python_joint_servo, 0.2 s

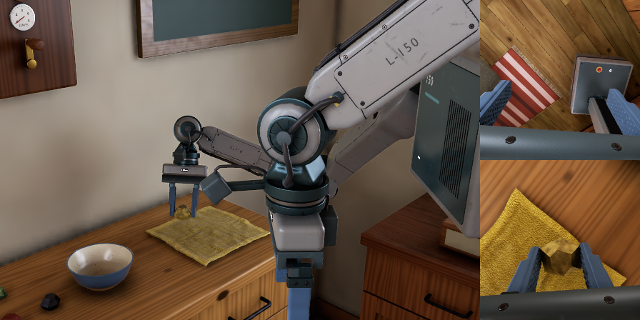R joints 30 27 81 -132 109 -84, 620 -388 96, 5 35 -93, 100 -6 4, 43. L joints -18 144 122 131 -48 25, 450 378 351, 0 0 -100, 0 -100 0, 110. Torso joints 821. Camera 533 936 730, -4 -94 -35, -100 4 1
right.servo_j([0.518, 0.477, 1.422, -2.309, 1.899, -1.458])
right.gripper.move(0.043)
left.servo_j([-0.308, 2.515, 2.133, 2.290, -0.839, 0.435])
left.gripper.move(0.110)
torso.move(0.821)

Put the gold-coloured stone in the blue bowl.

right.servo_j([0.635, 0.337, 1.310, -2.464, 1.894, -1.433])
right.gripper.move(0.033)
left.servo_j([-0.306, 2.512, 2.134, 2.288, -0.840, 0.436])
